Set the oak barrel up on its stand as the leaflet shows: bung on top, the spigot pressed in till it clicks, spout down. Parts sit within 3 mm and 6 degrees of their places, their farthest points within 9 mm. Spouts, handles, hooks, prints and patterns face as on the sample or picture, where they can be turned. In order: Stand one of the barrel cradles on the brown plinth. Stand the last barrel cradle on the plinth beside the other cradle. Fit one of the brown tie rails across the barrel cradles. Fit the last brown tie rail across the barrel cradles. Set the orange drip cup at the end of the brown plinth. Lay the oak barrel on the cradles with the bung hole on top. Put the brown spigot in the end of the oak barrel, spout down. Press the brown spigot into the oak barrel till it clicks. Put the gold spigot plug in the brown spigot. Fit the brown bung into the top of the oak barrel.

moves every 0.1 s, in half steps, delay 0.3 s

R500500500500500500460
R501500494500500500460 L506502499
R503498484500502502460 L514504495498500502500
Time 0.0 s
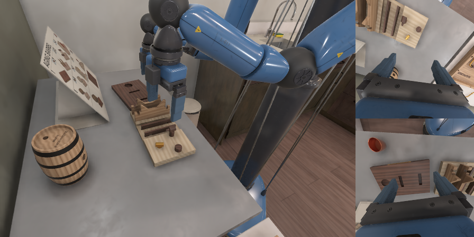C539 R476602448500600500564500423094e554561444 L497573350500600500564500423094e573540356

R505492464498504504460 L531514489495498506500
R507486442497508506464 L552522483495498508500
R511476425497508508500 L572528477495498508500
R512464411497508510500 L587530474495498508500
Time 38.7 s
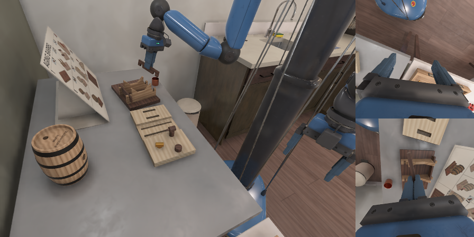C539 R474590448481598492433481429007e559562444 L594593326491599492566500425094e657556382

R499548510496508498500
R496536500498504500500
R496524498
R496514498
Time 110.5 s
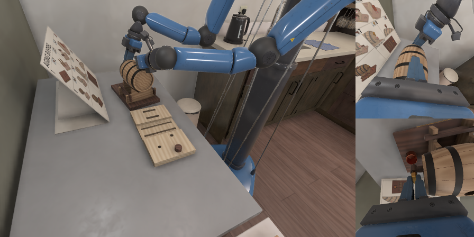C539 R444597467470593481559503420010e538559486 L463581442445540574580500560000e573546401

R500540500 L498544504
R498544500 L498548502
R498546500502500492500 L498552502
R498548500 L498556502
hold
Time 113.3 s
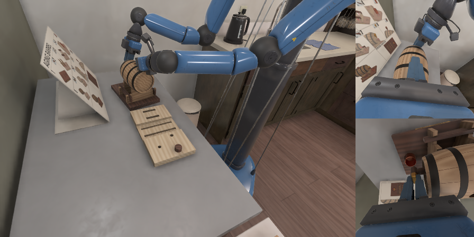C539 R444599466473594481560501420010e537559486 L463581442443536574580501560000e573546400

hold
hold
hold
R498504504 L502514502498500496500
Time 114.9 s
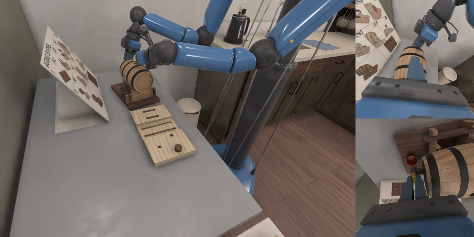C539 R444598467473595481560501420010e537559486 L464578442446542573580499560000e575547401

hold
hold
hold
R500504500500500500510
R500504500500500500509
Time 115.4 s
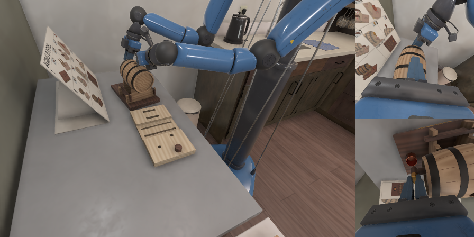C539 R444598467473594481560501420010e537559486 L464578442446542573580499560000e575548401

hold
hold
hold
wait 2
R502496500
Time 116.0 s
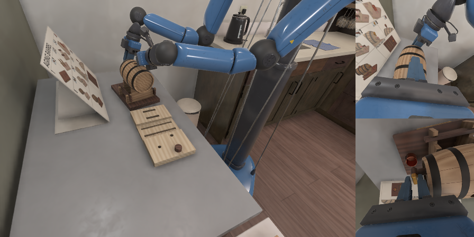C539 R444599467473594481560501420019e538559486 L464578442446542573580499560000e575548401

R502494500 L502498498
R500492500 L506492494
R498488500 L512486486498502500500
R498480502 L521480481496506502500
R494474510 L533480475490512502540
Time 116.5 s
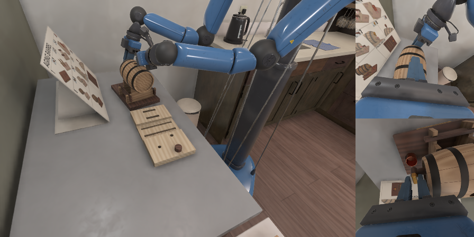C539 R444598467473594481560501420019e537559486 L464578442446542573580499560000e576548400

R487468520 L545484470484518503500
R477460529502502502500 L553490468480522505500
R465454539504506502500 L557498468476526507500
R461450531504508504533 L561506468474526507500
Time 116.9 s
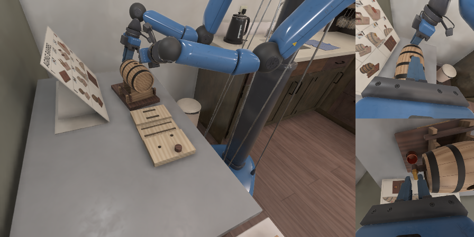C539 R443593468473594481560501420019e535558486 L470574437451546574584504554000e579550398

R462448511504506506500 L563514464472526505500
R475452479502504506500 L569520462472526505500
R492462444500500504500 L572522459472526505500
R511476418496494504500 L574524457472526505500
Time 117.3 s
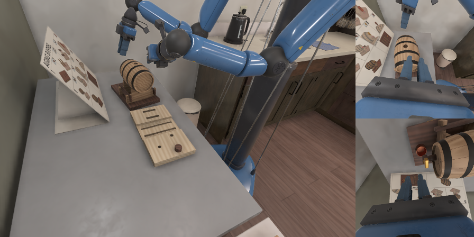C539 R435583475470594484556504417019e527556487 L483574430461557572592517536032e585553397

R526488403492490502500 L576526457470524505500
R536498399492490500500 L580530457470524505500
R544504400492488500500 L582532455470526503500
R550510404490488500500 L584532453470526503500
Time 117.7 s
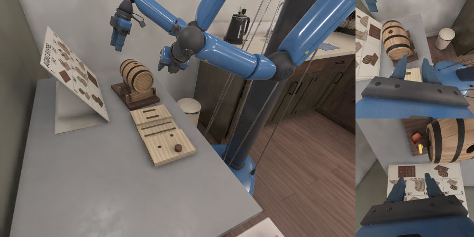C539 R435576461467593482558505418052e526555482 L498579420471571564596526514040e593556396

R551510406490488498500 L584530453472524503500
R553512408494490498500 L588530451472526503500
R555514410496492500500 L590530447470526503500
R557518410496492500500 L594528447470526503500
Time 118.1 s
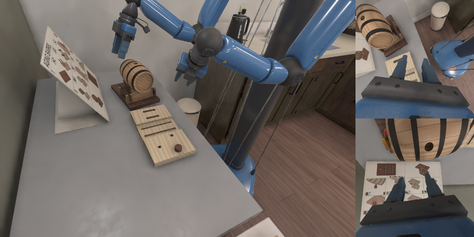C539 R444577440470592474564499423052e532557478 L516585410480583551595529490040e604560397

R553522412498496504500 L596526447472526503500
R551526414502498506500 L596522447472528503500
R553530418504500506500 L598518446472528501500
R557532422502500506500 L598514444472526501500
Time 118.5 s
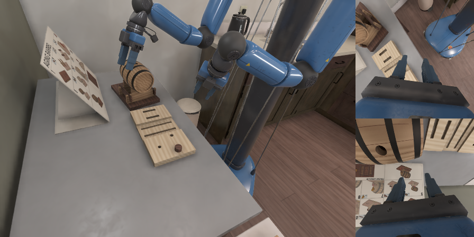C539 R456581419472591470569497427052e538558474 L536591399485592536590527466040e620562400

R563534424500498504500 L598510444472526501500
R567536426498496502500 L596506443472528501500
R571538431496496500500 L596500441472528501500
R572538433496496498500 L590496443472526499500
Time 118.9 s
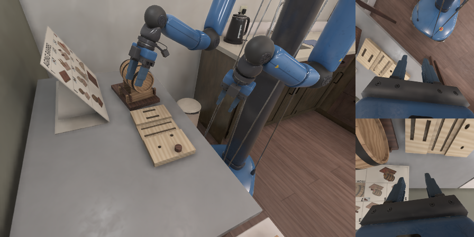C539 R469588401467590472569502428052e543559471 L557595387489598519581520444040e636561407

R574538435496494498500 L578494451474522499500
R572538435 L559494462480516499500
R572538433498496498500 L539496473486512499500
R571538431 L521498485492506498500
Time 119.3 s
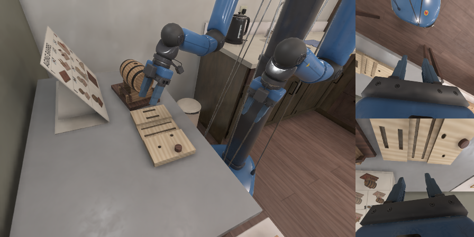C539 R484596386468590469571501430052e547559469 L577594375490600501568507427040e648557418

R567538428498498500500 L508500492496502498500
R558536432
R548530440498500502500
R536524455
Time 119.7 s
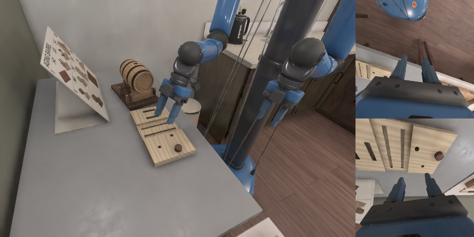C539 R500605371469589467573500431052e550558462 L585593370491599493563500422040e650556423

R521518475498500502500
R509508486
hold
R500500500500500500500
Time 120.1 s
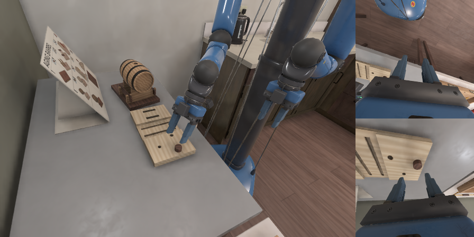C539 R509611359468589466573500431052e551555455 L585594370491599493562500422040e650556423

hold
hold
hold
L500498500
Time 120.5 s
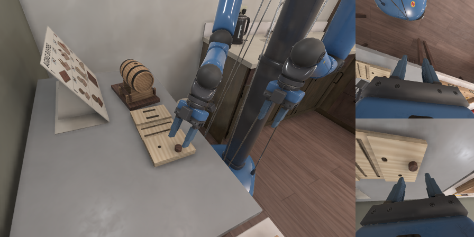C539 R510612358468588466572500431052e551555455 L585594370491599493562500422040e650556423

R500496500 L498496500
hold
hold
hold
R500506500
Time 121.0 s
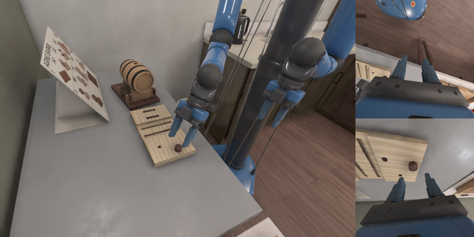C539 R510612358468588466573500431052e551555455 L584593370491599493562500422040e650556422

R500512502
R500520502
R500528502
R500532500
R500528500
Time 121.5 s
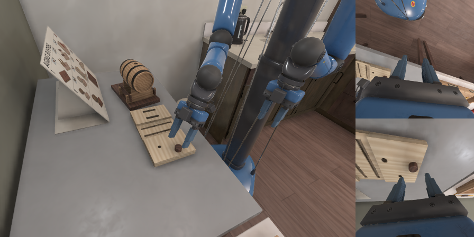C539 R510614358468588466573500431052e551555455 L584593370491599493562500422040e650556422

R500520500
R500510500
R502504500
hold
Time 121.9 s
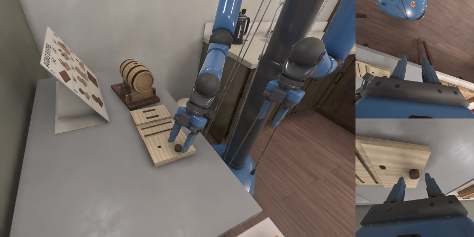C539 R510620358468588466573500431052e550555454 L584593370491599493562500422040e650556422

hold
R500500500500500500460
R500500500500500500460
R500498500500500500460
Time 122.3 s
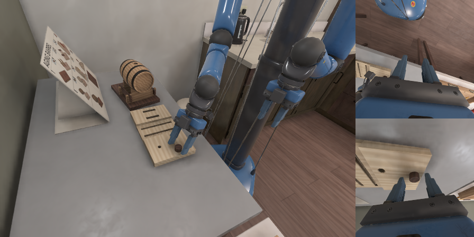C539 R510621358468588466573500431052e550555454 L585593370491599493562500422040e650556422

hold
R500500502500500500460
R500500502500500500470
hold
hold
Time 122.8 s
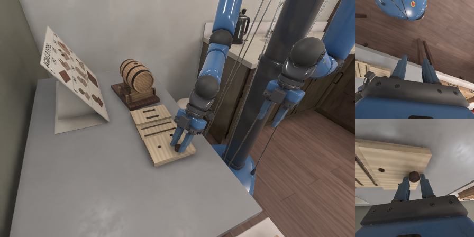C539 R510621358468588466573500431025e550555454 L584593370491599493562500422040e650556422

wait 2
R500496500
R500490500
R500480500
R500472500
R498464502
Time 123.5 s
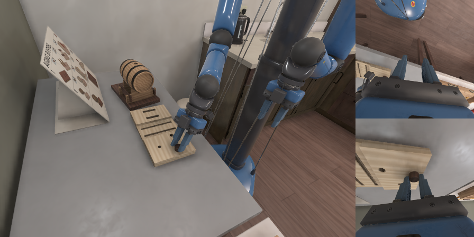C539 R510620358468588466573500431025e551555454 L584593370491599493562500422040e650556422

R494458508
R483454519
R471452533
R458448551
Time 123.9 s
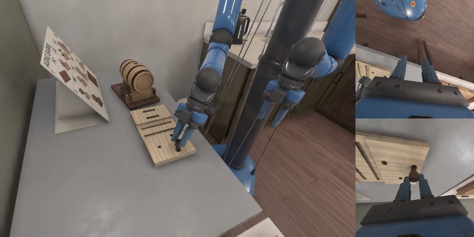C539 R510612359468588466573500431025e551555456 L585593370491599493562500422040e650556422

R450446564
R447444570
R447444574
R449446576502502500500
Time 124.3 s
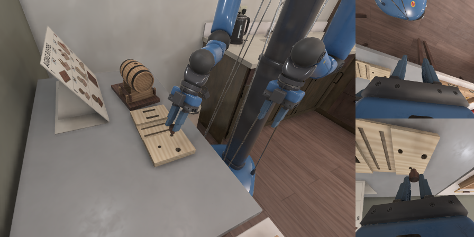C539 R501601369468588466573500431025e550558463 L584593370491599493562500422040e650556422

R451446576
R453446578502500500500
R455448580
R455450582
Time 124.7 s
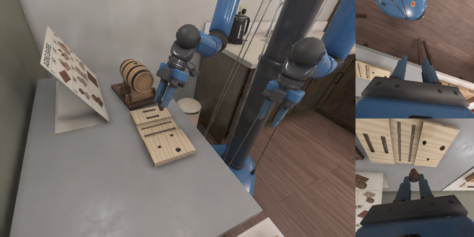C539 R490589386468588466572500431025e549560471 L584593370491599493562500422040e650556422

R455452582
R455454584
R455456586
R453462588
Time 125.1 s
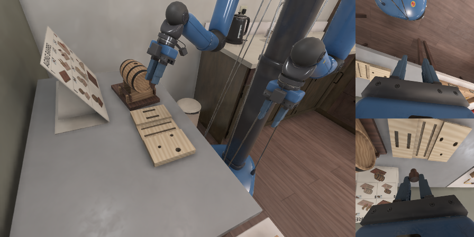C539 R480578404468589466573500431025e549560476 L584593370491599493562500422040e650556422

R451468588
R449478590
R451488590
R457502580
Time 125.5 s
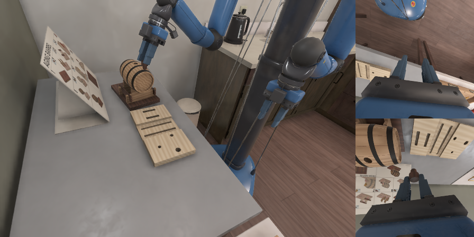C539 R470569423468589466573500431025e546560479 L585593370491599493562500422040e650556422

R463516569502502500500
R474526547
R485530527502500500500
R494524512
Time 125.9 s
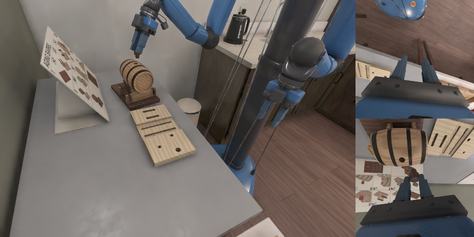C539 R461569441468589467572500431025e543560482 L584593370491599493562500422040e650556422

R500514504
hold
R500500500
hold
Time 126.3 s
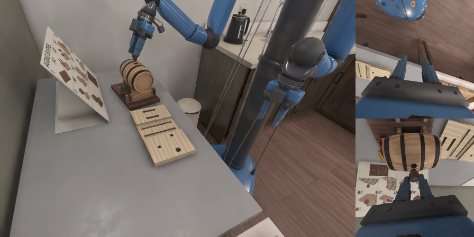C539 R459574445468589468572501431025e545561484 L584593370491599493562500422040e650556422

hold
R500502498
R500506498
R500510498
R502510498
R502510500
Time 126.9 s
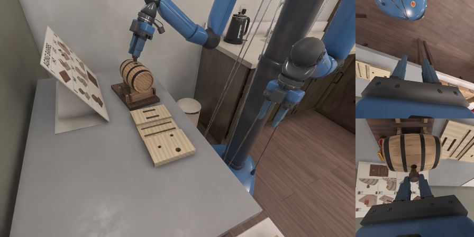C539 R459575445468589468572501431025e545561484 L584593370491599493562500422040e650556422

R500512500
R500512500
R502512500
R500512500
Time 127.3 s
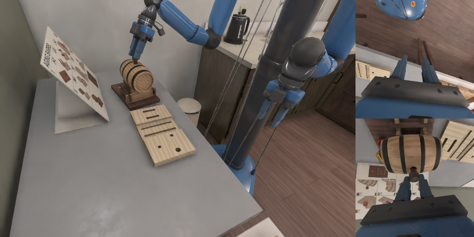C539 R459577445468589468572501431025e546561484 L584593370491599493562500422040e650556422

R500518500500500500500
R500522500
R498528500
R498532502
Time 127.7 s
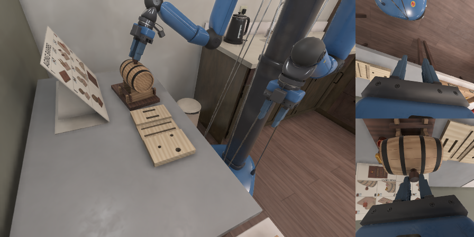C539 R459578445467589467572501431025e547561484 L585593370491599493562500422040e650556422

R498538502
R498542500
R498542500
R498546500
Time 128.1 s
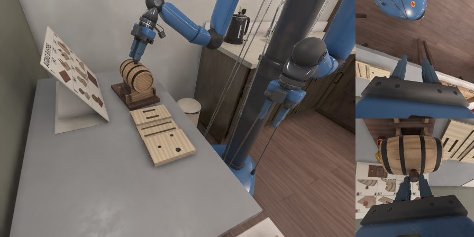C539 R459579445466588466572502431025e548561485 L585593370490599493562500422040e650556422

R498546500
hold
hold
hold
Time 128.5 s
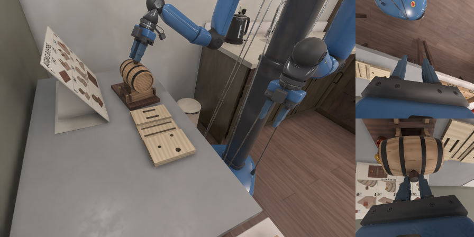C539 R459580445465587466572502431025e549561485 L586593370490599493562500422040e650556422

R498518500
R498502500502500494510
R498500500502500494509
R498498500
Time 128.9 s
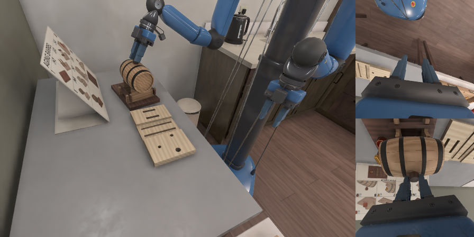C539 R459580445465588467572502431025e549561485 L585593370490599493562500422040e650556422

hold
hold
hold
R500496498
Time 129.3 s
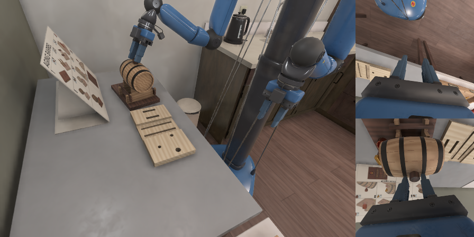C539 R458580445468589467572501431034e548561485 L584593370491599493562500422040e650556422

R496476496
R492456494
R496466496
hold
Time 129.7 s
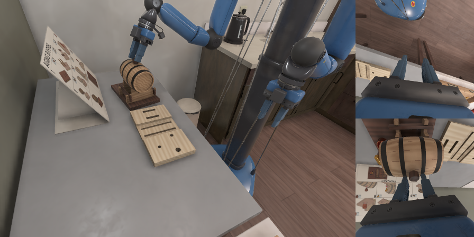C539 R459578444468589467572501431034e546561484 L585593370491599493562500422040e650556422

hold
R500500500500500500466
hold
hold
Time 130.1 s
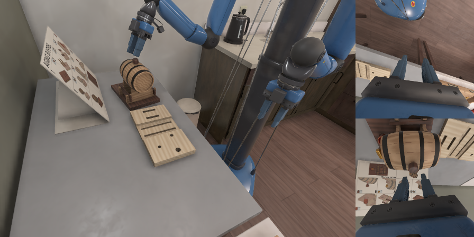C539 R458573444468589467572501431034e544560483 L584593370491599493562500422040e650556422

hold
hold
hold
hold
hold
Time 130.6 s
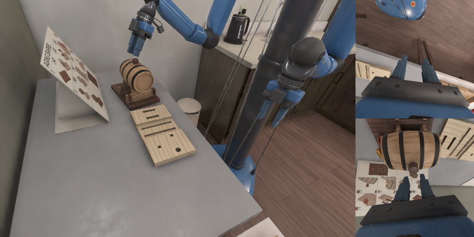C539 R458574444468589468572501431014e543560483 L584593370491599493562500422040e650556422

R500502500
R500510500
R500520500
R500522500
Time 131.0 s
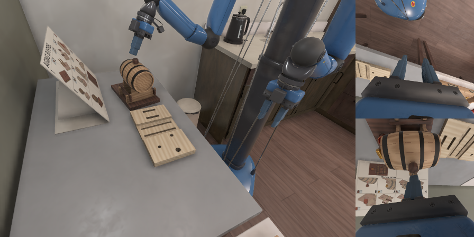C539 R458574444468589468572501431000e544560483 L585593370491599493562500422040e650556422

R502522500
R502522500
R502530502
R504540502
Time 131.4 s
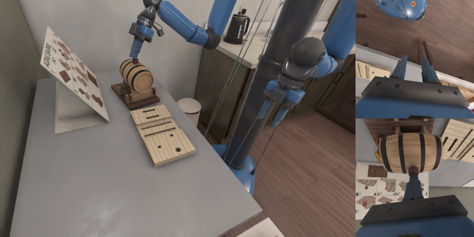C539 R458577444467589467572501431000e545561484 L585593370491599493562500422040e650556422

R504548502
R502548500
hold
hold
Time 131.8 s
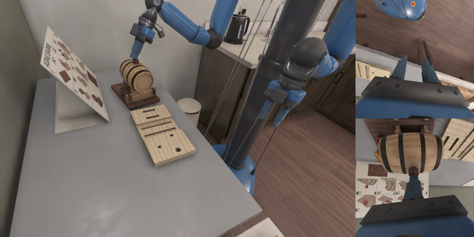C539 R458578444465588467572503431000e547561484 L586593370490599493562500422040e650556422

R500522500502500496500
R500502500500500498500
R498492498
R498482500500500500500
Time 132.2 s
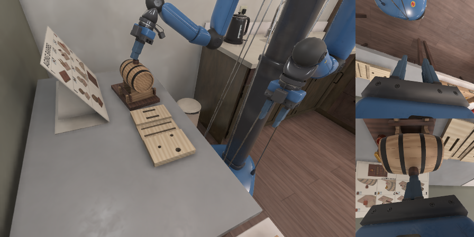C539 R459578444465587467572503431000e548561484 L585593370490599493562500422040e650556422

R502466504
R504454512500502502540
R499446528500506502540
R494442546500508504540
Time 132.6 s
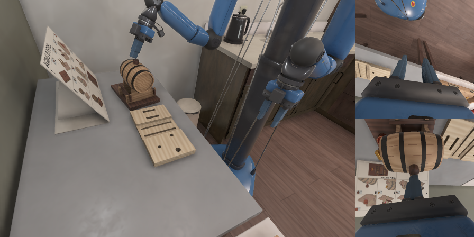C539 R458574444465588467572503431000e546561484 L584593370491599493562500422040e650556422

R492442564500512506540
R493446576500516508537
R495452576500516508500
R498460564502514506500 L502500500
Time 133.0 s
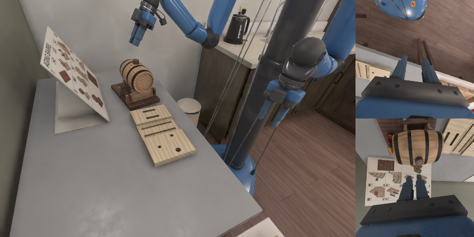C539 R457562454460586469568505427028e543560485 L585593370491599493562500422040e650556422

R498472544502510504500
R497484524502506502500
R498492510
R498498502500502500500
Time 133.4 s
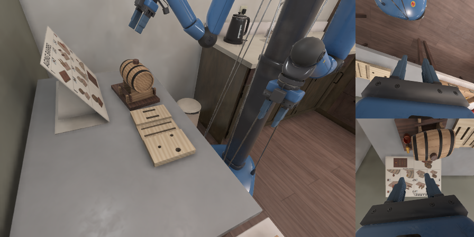C539 R457553468453584474559508420050e541560487 L585593370491599493562500422040e650556422

hold
hold
hold
R502500500
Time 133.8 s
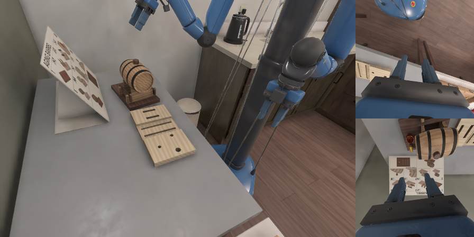C539 R456552469452584475558509419050e540560487 L584593370491599493562500422040e650556422

R502500500
R502500500
hold
hold
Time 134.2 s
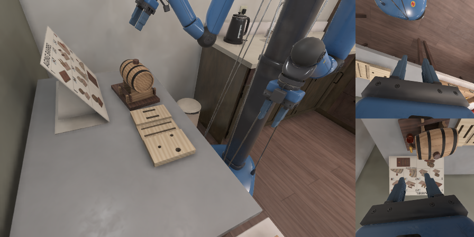C539 R457552469452584475558509419050e540560487 L585593370491599493562500422040e650556422

hold
hold
hold
hold
